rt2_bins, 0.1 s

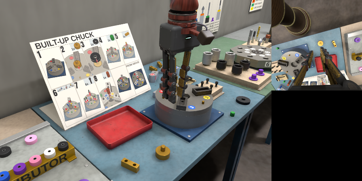R 317 399 213, 1 -2 -100, 0 100 -2, 28. Camera -93 780 507, 75 -47 -47, -53 -85 1

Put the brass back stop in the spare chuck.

0 127 131 124 128 128 128 201
